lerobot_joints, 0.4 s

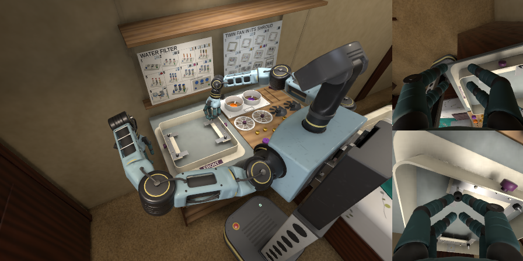R joints 96 8 -112 54 -61 69 32, 577 -8 77, -3 24 -97, -99 -13 0, 11, tips 19 -13 131, 19 14 131, -19 10 129, -19 -9 130. L joints 121 73 -118 83 -73 97 -21, 453 445 177, -9 -15 -98, 86 -50 0, 33, tips 18 25 131, 19 -25 131, -19 -25 131, -19 25 131. Torso joints 648. Base. Camera -82 516 828, 59 -37 -72, -58 -81 -6
{"right_j1.pos": 95.7, "right_j2.pos": 7.9, "right_j3.pos": -111.5, "right_j4.pos": 54.2, "right_j5.pos": -60.7, "right_j6.pos": 68.6, "right_j7.pos": 31.7, "right_grip.pos": 10, "right_thumb_x.pos": 18.5, "right_thumb_y.pos": -13.0, "right_thumb_z.pos": 131.0, "right_index_x.pos": 18.6, "right_index_y.pos": 14.0, "right_index_z.pos": 131.1, "right_middle_x.pos": -18.6, "right_middle_y.pos": 9.6, "right_middle_z.pos": 129.5, "right_ring_x.pos": -18.6, "right_ring_y.pos": -9.1, "right_ring_z.pos": 129.7, "left_j1.pos": 120.7, "left_j2.pos": 73.5, "left_j3.pos": -117.6, "left_j4.pos": 83.3, "left_j5.pos": -72.5, "left_j6.pos": 96.6, "left_j7.pos": -21.4, "left_grip.pos": 30, "left_thumb_x.pos": 18.5, "left_thumb_y.pos": 24.7, "left_thumb_z.pos": 131.2, "left_index_x.pos": 18.6, "left_index_y.pos": -24.5, "left_index_z.pos": 130.9, "left_middle_x.pos": -18.6, "left_middle_y.pos": -24.8, "left_middle_z.pos": 131.0, "left_ring_x.pos": -18.6, "left_ring_y.pos": 24.9, "left_ring_z.pos": 131.1, "t1.pos": 647.8, "forward.pos": 0.0, "left.pos": 0.0, "turn_left.pos": 0.0}

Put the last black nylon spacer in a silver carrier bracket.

{"right_j1.pos": 94.4, "right_j2.pos": 7.8, "right_j3.pos": -111.9, "right_j4.pos": 53.8, "right_j5.pos": -61.2, "right_j6.pos": 67.5, "right_j7.pos": 31.4, "right_grip.pos": 0, "right_thumb_x.pos": 18.5, "right_thumb_y.pos": -9.1, "right_thumb_z.pos": 130.2, "right_index_x.pos": 18.6, "right_index_y.pos": 8.1, "right_index_z.pos": 129.2, "right_middle_x.pos": -18.6, "right_middle_y.pos": 9.8, "right_middle_z.pos": 129.9, "right_ring_x.pos": -18.6, "right_ring_y.pos": -8.9, "right_ring_z.pos": 129.4, "left_j1.pos": 120.7, "left_j2.pos": 73.5, "left_j3.pos": -117.6, "left_j4.pos": 83.3, "left_j5.pos": -72.5, "left_j6.pos": 96.6, "left_j7.pos": -21.4, "left_grip.pos": 29, "left_thumb_x.pos": 18.4, "left_thumb_y.pos": 24.7, "left_thumb_z.pos": 131.2, "left_index_x.pos": 18.6, "left_index_y.pos": -24.6, "left_index_z.pos": 130.9, "left_middle_x.pos": -18.6, "left_middle_y.pos": -24.9, "left_middle_z.pos": 131.0, "left_ring_x.pos": -18.6, "left_ring_y.pos": 24.9, "left_ring_z.pos": 131.0, "t1.pos": 647.8, "forward.pos": 0.2, "left.pos": 0.0, "turn_left.pos": 0.0}
